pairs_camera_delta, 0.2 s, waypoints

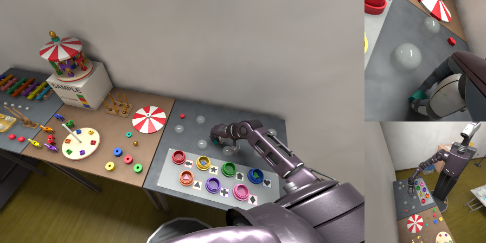R 145 88 754, 0 59 81, -79 -50 36, 4, tips 13 26 105, 13 49 106, 5 37 56, -8 34 51, -17 32 46. Base. Head -20 54. Camera 679, 0 -58 -81

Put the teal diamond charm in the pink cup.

position x=+0 y=+0 z=+0 rotation rx=+0.5 ry=-0.2 rz=-0.4 grip=-4 thumb thumb_x=+1 thumb_y=+10 thumb_z=-3 index index_x=+2 index_y=-9 index_z=-3 middle middle_x=+0 middle_y=+0 middle_z=-2 ring ring_x=+0 ring_y=+0 ring_z=-2 little little_x=+0 little_y=+1 little_z=-2 | base forward=+0 left=+0 turn_left=+0.0 | head pan=+0.1 tilt=-0.1
